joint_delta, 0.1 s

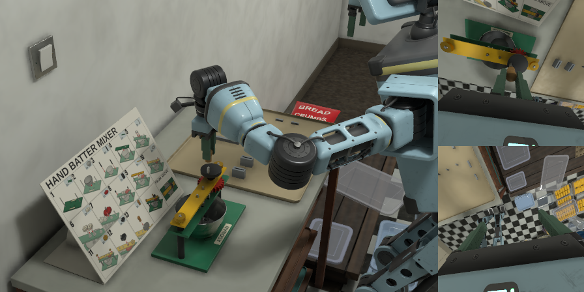R joints 11 126 26 117 126 -83 37, 383 -347 346, 0 0 -100, 0 -100 0, 110. L joints 103 66 -66 93 -93 105 35, 493 442 232, 0 0 -100, 15 -99 0, 20. Torso joints 441. Base. Camera -191 1535 1067, 43 -73 -53, -86 -52 1

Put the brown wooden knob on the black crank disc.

L481506496509495478504490 B500500500
